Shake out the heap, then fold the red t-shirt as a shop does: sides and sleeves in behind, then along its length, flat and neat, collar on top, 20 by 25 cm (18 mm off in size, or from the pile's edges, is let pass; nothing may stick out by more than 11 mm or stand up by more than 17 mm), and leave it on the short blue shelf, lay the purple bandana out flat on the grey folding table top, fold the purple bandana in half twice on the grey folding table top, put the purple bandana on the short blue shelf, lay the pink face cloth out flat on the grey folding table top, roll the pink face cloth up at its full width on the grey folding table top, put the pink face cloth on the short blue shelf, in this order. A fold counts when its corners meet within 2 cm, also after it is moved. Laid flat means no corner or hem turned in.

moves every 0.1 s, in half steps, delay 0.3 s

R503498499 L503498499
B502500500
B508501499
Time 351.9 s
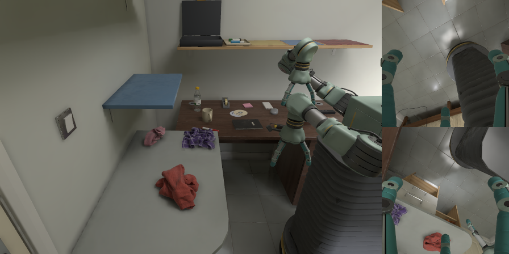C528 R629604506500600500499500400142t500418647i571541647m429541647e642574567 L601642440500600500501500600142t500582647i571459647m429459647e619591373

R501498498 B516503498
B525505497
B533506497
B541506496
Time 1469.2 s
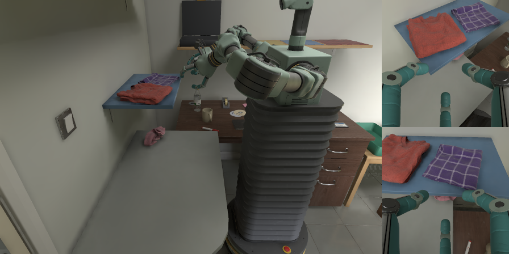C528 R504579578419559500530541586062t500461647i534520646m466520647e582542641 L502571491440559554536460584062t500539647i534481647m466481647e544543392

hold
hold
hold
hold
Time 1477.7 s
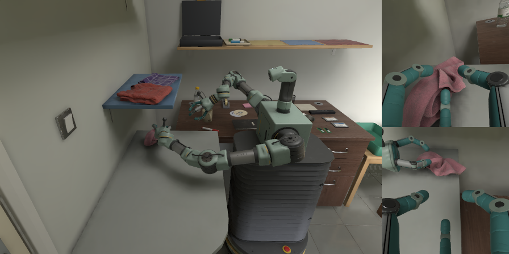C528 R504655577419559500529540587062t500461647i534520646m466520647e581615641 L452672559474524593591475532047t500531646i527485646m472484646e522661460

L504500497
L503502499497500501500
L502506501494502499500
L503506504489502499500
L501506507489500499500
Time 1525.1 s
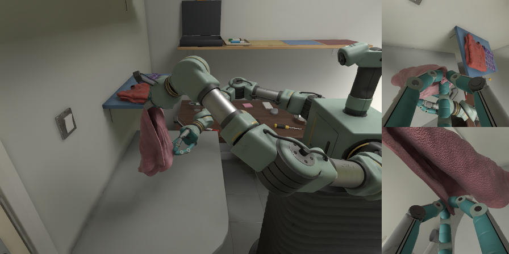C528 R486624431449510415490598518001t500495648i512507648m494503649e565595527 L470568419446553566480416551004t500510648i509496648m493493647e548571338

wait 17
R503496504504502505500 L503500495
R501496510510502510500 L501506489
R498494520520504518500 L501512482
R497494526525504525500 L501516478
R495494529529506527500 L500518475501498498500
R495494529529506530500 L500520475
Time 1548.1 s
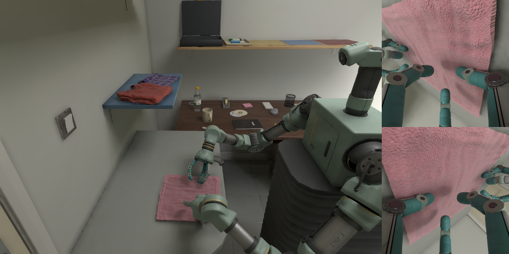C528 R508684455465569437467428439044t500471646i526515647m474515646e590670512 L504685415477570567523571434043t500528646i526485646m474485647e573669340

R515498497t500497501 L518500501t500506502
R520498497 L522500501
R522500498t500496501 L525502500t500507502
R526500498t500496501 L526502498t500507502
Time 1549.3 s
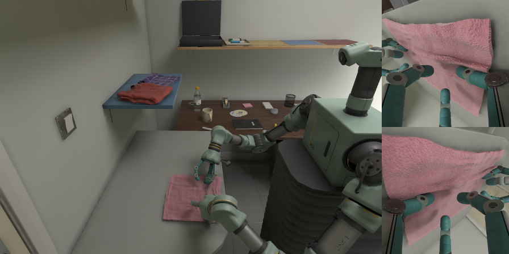C528 R516685454465569437467428439043t500471646i526515647m474515646e596672514 L512685415476570567523571434043t500528646i526485646m474485647e578672337

R529500497 L529504497
R527500496t500494502 L530504496
R527500496t500493502 L530502496t500510502
R527500496 L531502497
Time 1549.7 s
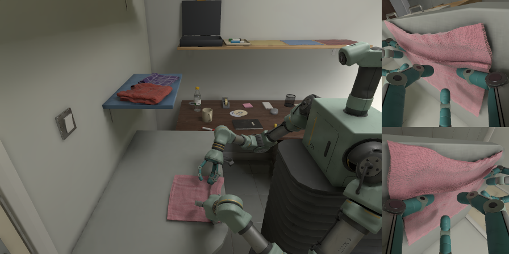C528 R520684454465569437467428439044t500471646i526515647m474515646e599673515 L516684415476570567523571434044t500529646i526485646m474485647e580673335

R529500497 L530502498t500510503
R527500496 L529504497
R527500496 L528504499
R524500497 L526504498
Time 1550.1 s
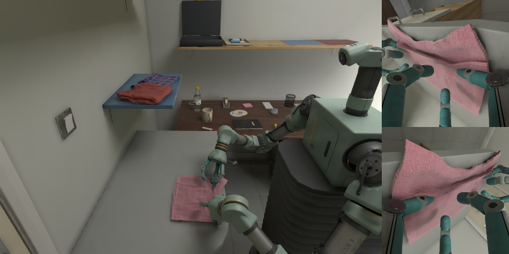C528 R524684454465569437467428439044t500470647i526515647m474515646e602674516 L521684414476570567522571434044t500530646i526485646m474485647e583674334

R524500497t500494501 L526502498501500498500
R520500497 L523502499
R517500498 L522504498
Rt500494501
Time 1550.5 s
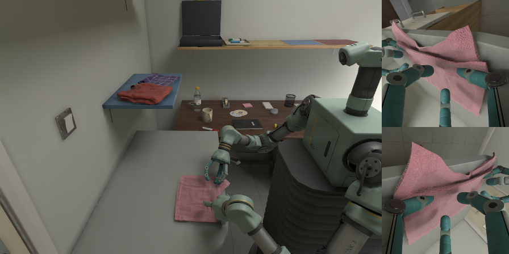C528 R528684453465569437467428439044t500470647i526515647m474515646e605675517 L524684414476570567522572434044t500530647i526485646m474485647e585675332

L510502499
L507502499t500509501
R503500499
hold
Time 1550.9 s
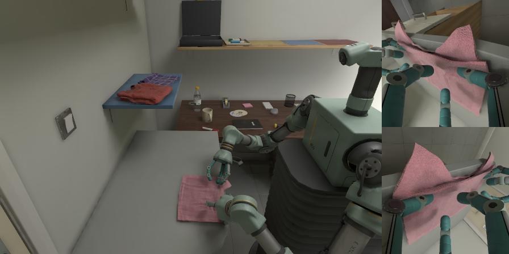C528 R530684453465569437467428439044t500469647i526515647m474515646e607676517 L527684414476570568522572434045t500530647i526485646m474485647e587675331

hold
R503488499 L505492498t500508502
R504478500498502499500t500495501 L505480498t500507502
R507466504491506495500 L506468494507494492500
R510462510483512489500 L509464487514488487500t500504501
R523464521476518485500t500503499 L519464474522482480500t500498499
R533470532471522482500t500505499 L531472464526478478500t500494499
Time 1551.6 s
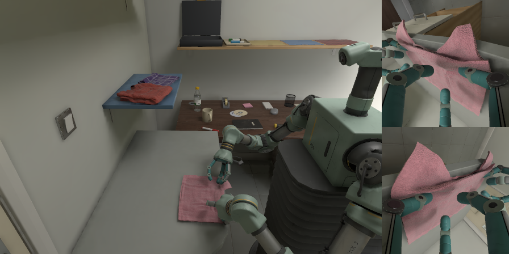C528 R531683453465569437466428439046t500466647i526515647m474515646e607675518 L527683414476570568523572434047t500534647i526485646m474485647e586675331

R544478540469524481500 L539478453530476475500t500493498
R549484543468526480500 L543486451530474475500t500495499
R547492539469524478500 L541492454529476472500
R543498535468522476500 L535498460527478471500
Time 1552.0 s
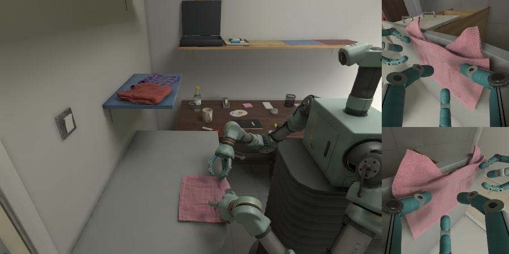C528 R533677456465564432456425451046t500467647i526515647m474515646e610676518 L530678410477565572535575444048t500535648i526485646m474485647e590676330

R539506528469520474500 L533506465528480470500
R538512526470520472500 L531512469526480469500
R539518524470520472500 L531518472526480469500
R539520521470520472500 L533520473526480469500
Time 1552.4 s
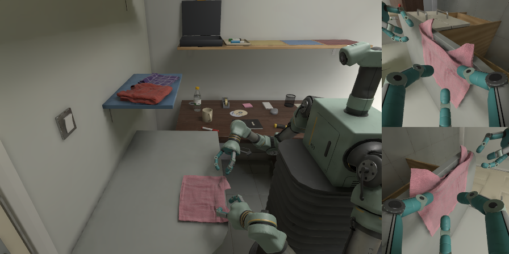C528 R541675463462556426441424473044t500469647i526515647m474515646e622680517 L536676403475556579554576463044t500530647i526485646m474485647e602681328

R539526521470520472500 L530524473527480467500
R537528520470520472500 L529528472527480467500
R532530520470520472500 L525530475525480466500
R529530518470518472500 L523530478524482468500
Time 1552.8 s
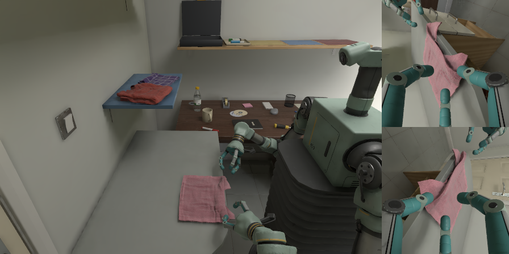C528 R547678467461548421427432494044t500469647i526515647m474515646e632684514 L541678398475548584571568482044t500530647i526485646m474485647e614685329

R523528517471518470500 L519528481524482468500
R519526515469516469500 L516526484525484466500
R514524512470514468500 L510526485526486464500
R512526511470512468500 L509526487525488463500
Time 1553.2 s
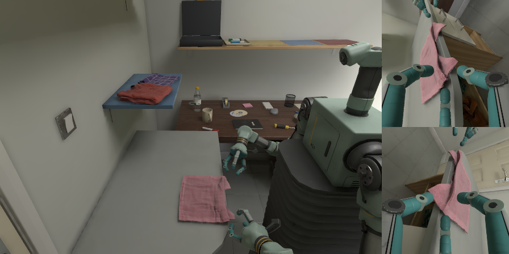C528 R553683470459540418418445514044t500469647i526515647m474515646e641686508 L545683394474540588584554500044t500530647i526485646m474485647e625687333

R512526511470512468500 L509528487525488463500
R513528509469512469500 L511528488525486463500
R511530508469514469500e508510468 L510530490526486464500
R510530508472514469500e506510469 L508530490524488465500
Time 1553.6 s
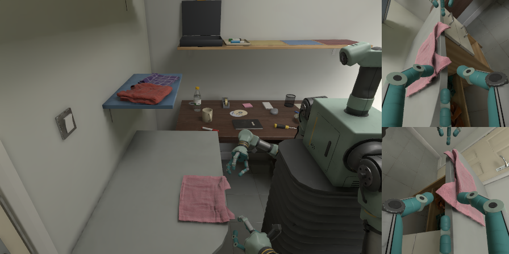C528 R555687472458532415411465530044t500469647i526515647m474515646e645688504 L547688391474532591592535515044t500530647i526485646m474485647e630689337

R508528507476510473500 L505526491521490470500
R506522506482508479500 L504520493515492476500
R503512504488504489500 L503512495
R502504501494502494500
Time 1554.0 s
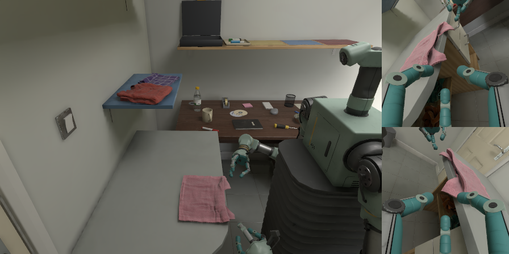C528 R557692474457524413410488541044t500469647i526515647m474515646e647689499 L549693389472524593596512525044t500530647i526485646m474485647e634690341

hold
L502498501500500500500
hold
hold
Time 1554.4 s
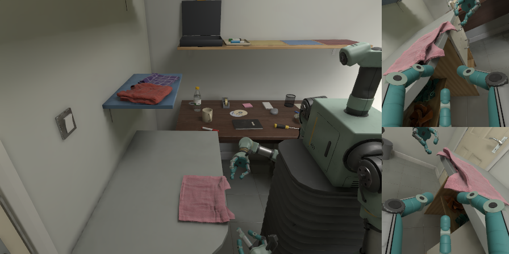C528 R558695475456520412411500545044t500469647i526515647m474515646e647690497 L549696388472521594596500529044t500530647i526485646m474485647e635690343

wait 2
Le502492471
Le507480438
Le506468405
Le502460396
R503498499 Le496454395
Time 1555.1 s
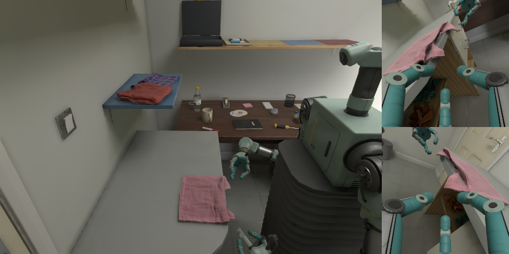C528 R558695475456520412411501545044t500469647i526515647m474515646e647690497 L549696389472521594596500529044t500530647i526485646m474485647e635690342

Le488450398
Le479444400
Le472442405
Le465438410
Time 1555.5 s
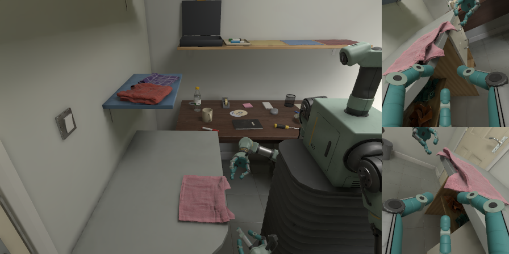C528 R558695475456521412411501545044t500469647i526515647m474515646e647690497 L549696388472521594596500529044t500530647i526485646m474485647e636684326

Le460436419
Le455436428
Le452438437
Le450440445
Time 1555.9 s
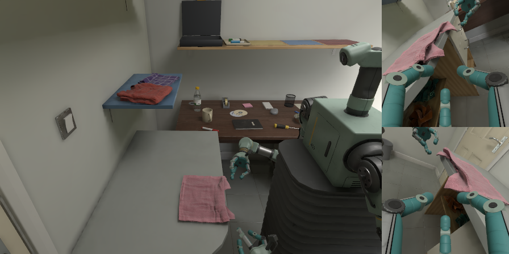C528 R558695474456521412411501545044t500469647i526515647m474515646e647690497 L549696389472521594596500529044t500530647i526485646m474485647e632675310

Le449444452
Le450446459
Le452450467
Le454454472
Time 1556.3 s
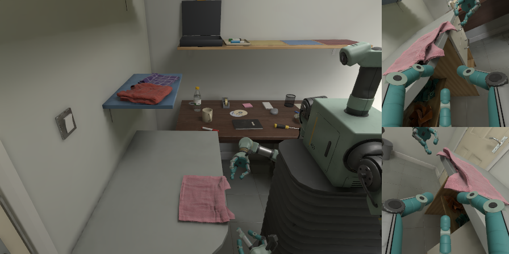C528 R558695474456521412411501545044t500469647i526515647m474515646e647690497 L549696388472521594596500529044t500530647i526485646m474485647e624664298

Le455456478
Le457462483
Le458462486
Le461466488
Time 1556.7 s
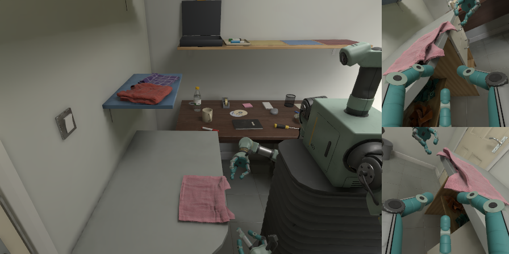C528 R558695474456521412411501545044t500469647i526515647m474515646e647690497 L549696388472521594596500529044t500530647i526485646m474485647e616655292

Re511492526
Re521480553
Re528468579
Re527462588
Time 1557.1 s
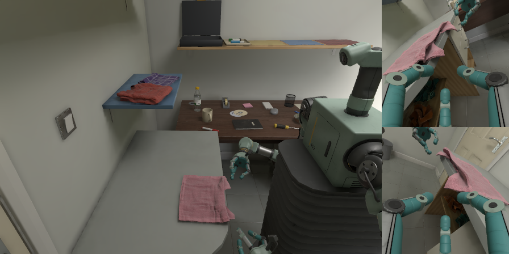C528 R558695474456521412411501545044t500469647i526515647m474515646e647690497 L549696388471521594596500529044t500530647i526485646m474485647e609649289

Re524458590
Re516452591
Re510448590
Re501444590
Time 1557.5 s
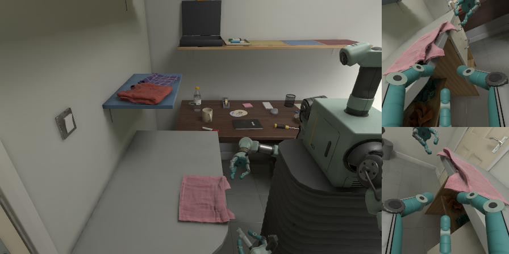C528 R558695474456521412411500545044t500469647i526515647m474515646e651686508 L549696388472521594596500529044t500530647i526485646m474485647e607648289

R502498501e496440587
Re489438583
Re482436579
Re476436573
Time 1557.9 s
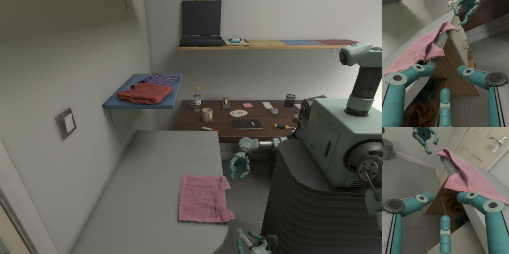C528 R558695474456521412411501545044t500469647i526515647m474515646e653677523 L549696388472521594596500529044t500530647i526485646m474485647e607648289

Re470438568
Re467440560
Re464442553
Re462444548
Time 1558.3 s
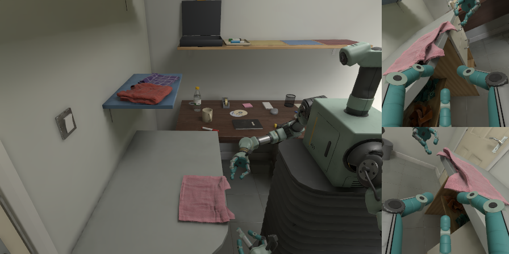C528 R558695474456521412411501545044t500469647i526515647m474515646e651667537 L549696388472521594596500529044t500530647i526485646m474485647e607648289

Re461446542
Re459450537
Re460454531
Re461458526
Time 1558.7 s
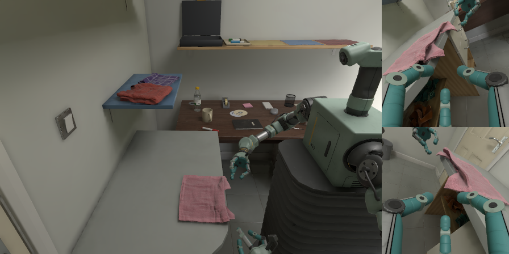C528 R558695474456521412411501545044t500469647i526515647m474515646e645657546 L549696388472521594596500529044t500530647i526485646m474485647e607648289

Rt500499500i501500500m499501500e462460523 Lt500501500i501499500m499500500
R501498498500502500500t500497500i502501500m497502500e471470516 L504496502500498500500t500506500i505497500m495497500
R501498494 L508496507500496500500
R501500485499504502500i502501500 L514494517502494501500
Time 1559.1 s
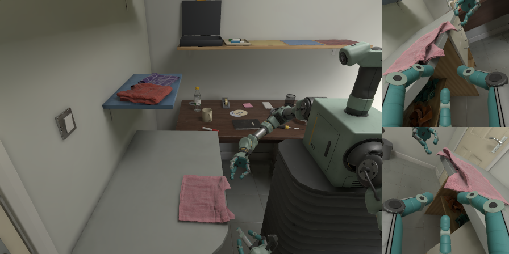C528 R558695474456521412411501545045t500469647i526515647m474515646e639648552 L549696388472521594596500529044t500530647i526485646m474485647e607648289

R499500477499506502500 L518492526503492499500
R497502471497506501500 L518492535503488499500
R497500469497508501500 L516490538503486499500
R495500468497508501500 L513492539502486501500
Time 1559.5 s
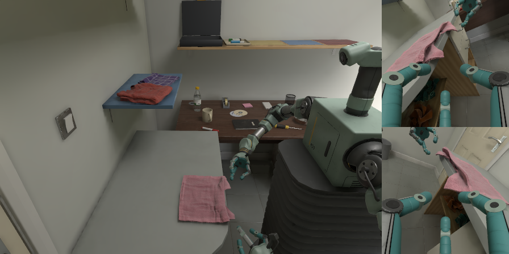C528 R557695474455521413411500546050t500467647i528516647m472517646e635645554 L550695389470521593595500531055t500536647i531483647m470482647e608648289

R494500465498510504500 L511492538502486501500
R492500464498510504500 L506492540503486499500
R491500463498510504500 L502492538503486499500
R489500462496510503500 L496494537503486499500
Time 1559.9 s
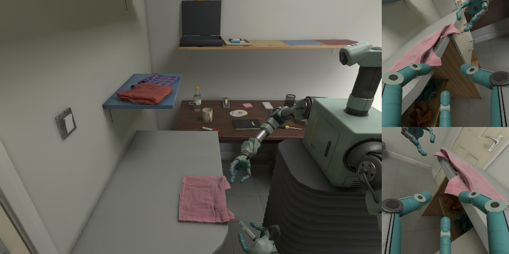C528 R556696468451519415414501550051t500466647i529516647m471517646e636649552 L552694396463519591592499538056t500536647i531482647m469482647e612653291

R489500462496508503500 L490496535503488499500
R488500464496508503500 L484496534503488499500
R487498466497508501500 L478496531503488499500
R487498470497508501500 L478496527
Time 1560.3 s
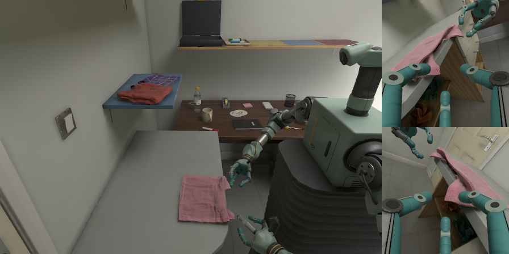C528 R554697462446517418417500555051t500466647i529516647m471517646e637654548 L552693402455518588589498546056t500536647i531482647m469482647e615659295

R488498475499506502500 L482496520500492500500
R492498485499504502500 L488498514
R498498492 L494498506500496500500
hold
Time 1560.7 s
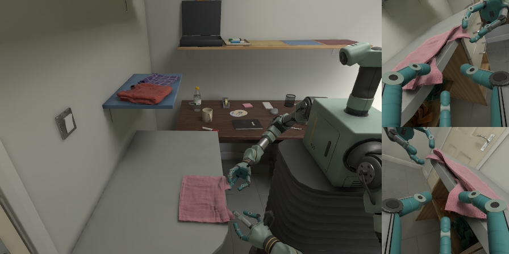C528 R552697457442515420419500558051t500466647i529516647m471517646e637660544 L549693407451517585586497551056t500536647i531482647m469482647e616665300

hold
hold
Rt500501500i499499500 L502498501t500499500i499500500m501501500
R498498499t500505500i495497500m504498500 L499498502t500495500i496502500m504503500
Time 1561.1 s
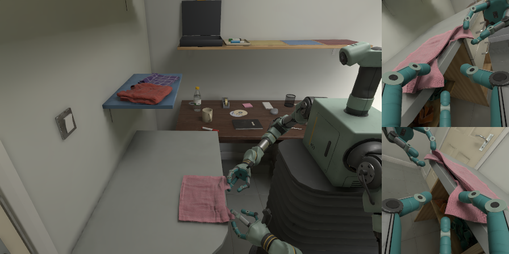C528 R551697455441514421420500560051t500466647i529516647m471517646e637662542 L547693409449517584585497553056t500536647i531482647m469482647e615667302

R493496501 L497498501500502500500
R491494500t500505500i495497500m504498500 L497498501t500495500i496502500m504502500
R492492502t500505500i495497500m504498500 L497500501t500495500i496502500m504502500
R495490502t500505500i495497500m504498500 L496500503t500495500i496502500m504502500
R496488503t500505500i495497500m504497500 L496500503t500495500i496502500m504502500
R496488503t500505500i495497500m504497500 L497496501t500495500i496502500m504502500
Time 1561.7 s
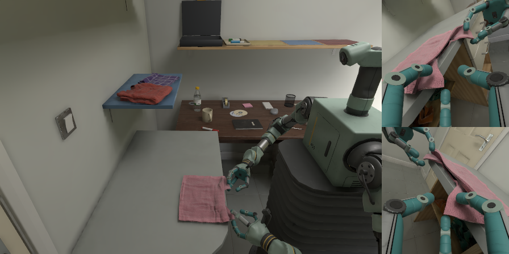C528 R550696455441514421420500560041t500471647i524514647m475515646e636661542 L547693409449517584585497552047t500531647i528484646m473484647e614666302

R496488503t500505500i495497500m504497500 L498496499t500495500i496502500m504502500
R498490504t500505500i495497500m504498500 L497494496t500495500i496502500m504503500
R503492504t500505500i495497499m504498500 L497494496t500495500i496503500m504503500
R504494505t500505500i495497499m504498500 L497492496t500495500i496503500m504503500
